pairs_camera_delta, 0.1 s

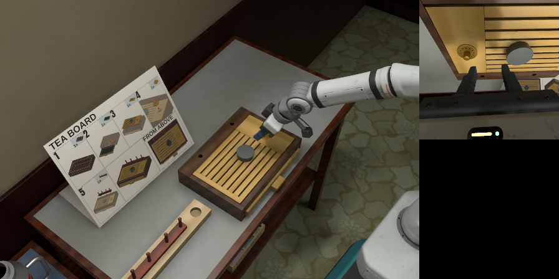R 161 -26 1455, -38 38 84, -54 65 -54, 44. Base. Camera 1224, -1 -65 -76

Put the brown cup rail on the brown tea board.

position x=-35 y=+35 z=-28 rotation rx=+0.0 ry=-0.1 rz=+0.7 grip=+6 | base forward=+0 left=+0 turn_left=+0.0
